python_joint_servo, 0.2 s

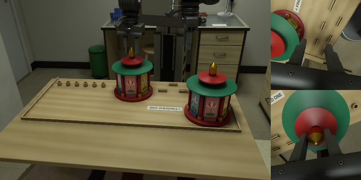R joints 122 -10 -127 79 -53 38 -2, 548 15 217, 0 -1 -100, 6 -100 1, 36. L joints 126 31 -119 108 -72 26 98, 508 249 258, 0 0 -100, -91 -43 0, 40. Torso joints 695. Base. Camera 1472 455 595, -79 -37 -49, -40 91 -4
right.servo_j([2.121, -0.167, -2.212, 1.385, -0.932, 0.658, -0.037])
right.gripper.move(0.036)
left.servo_j([2.195, 0.546, -2.077, 1.877, -1.259, 0.452, 1.708])
left.gripper.move(0.040)
torso.move(0.695)
base.move(0.000, 0.000, 0.000)

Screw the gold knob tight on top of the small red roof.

right.servo_j([2.135, -0.170, -2.231, 1.395, -0.902, 0.666, -0.586])
left.servo_j([2.199, 0.546, -2.076, 1.877, -1.260, 0.456, 1.707])
torso.move(0.694)
